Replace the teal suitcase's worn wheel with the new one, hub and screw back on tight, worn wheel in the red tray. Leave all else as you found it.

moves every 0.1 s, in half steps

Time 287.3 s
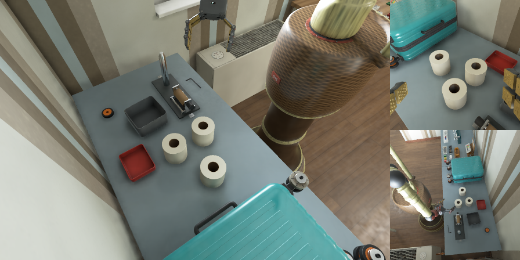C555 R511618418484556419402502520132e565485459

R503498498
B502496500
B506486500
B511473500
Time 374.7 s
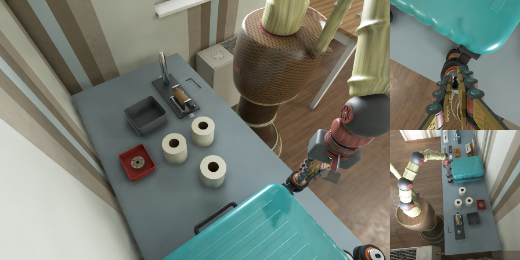C555 R579646312500600500409500541008e585512395

R501502502500486500500
R502506503500474500500
R502508503500480500500
R502506503
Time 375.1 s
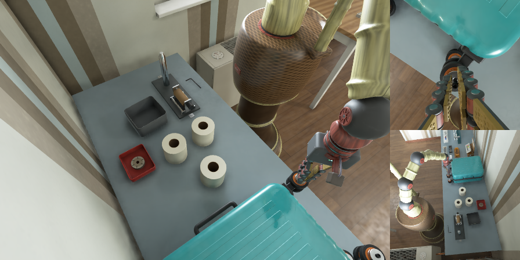C555 R579648312500600500405500530008e585513394

R502504503
R502504503
R501504502
R501504502
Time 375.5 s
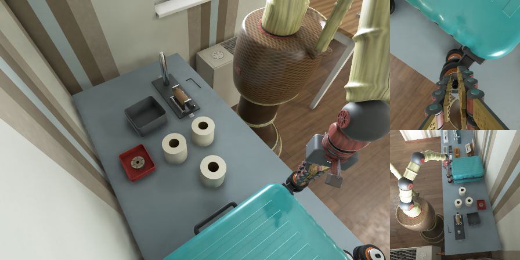C555 R579650312500600500405500530008e585514393

R501504502
R502504503
hold
R502498503
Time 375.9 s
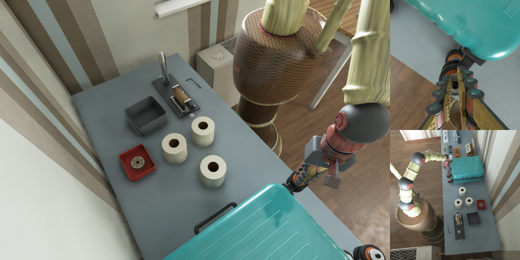C555 R579651311500600500405500530008e585515393

hold
hold
R498498504500550500500
R496498505500600500500
R495498508499620503500
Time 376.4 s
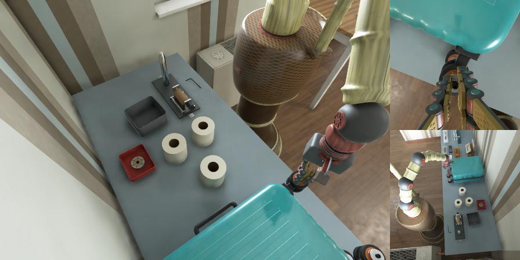C555 R578651312501600500421501561008e584515393

R498498508501622502500
R499498510500622500500
R499498510500622500500
R502498511500622500500
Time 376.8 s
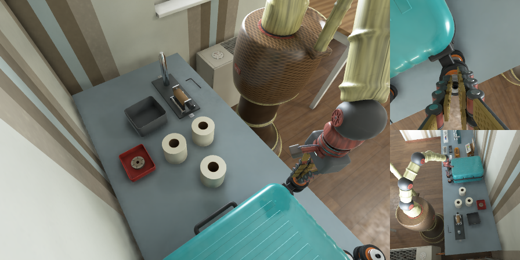C555 R577651313500600500498500600008e584514394

R504498509500622500500
R505498508500622500500
R505498508500622500500
R507498507500620500500
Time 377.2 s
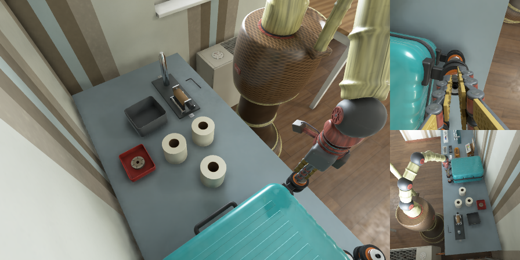C555 R578651315500600499577500564008e585513395

R508498505500620500500
R508498505500622500500
R508498502500622500500
R507498500500622500500
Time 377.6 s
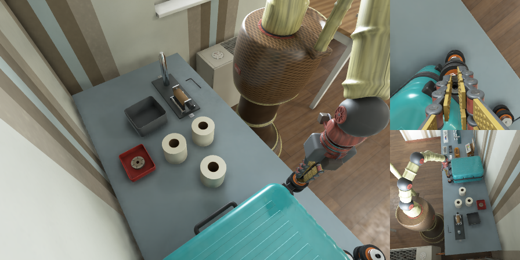C555 R580651315500600500598500480008e585513395

R507498500500622500500
R506498498500620500500
R505498497500620500500
R505498497500622500500
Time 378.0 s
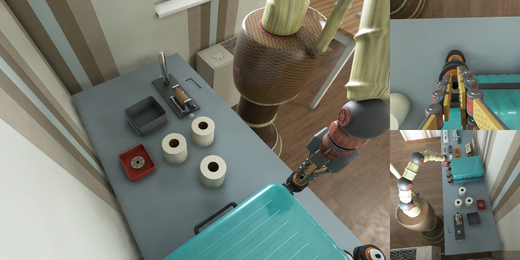C555 R581651314500600500546500411008e586514394

R502498496498622501500
R501498497498622501500
R500498496498622501500
R498498497500620500500
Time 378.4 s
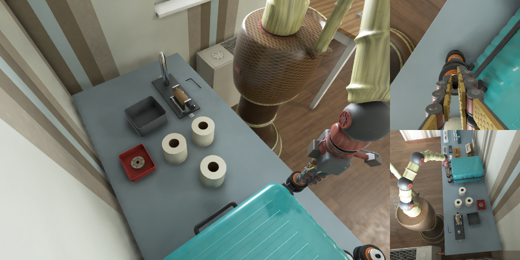C555 R581651312500600500459500409008e586514393

R496498498498620501500
R494498499498622501500
R496498500498614501500
R498492501501572502500
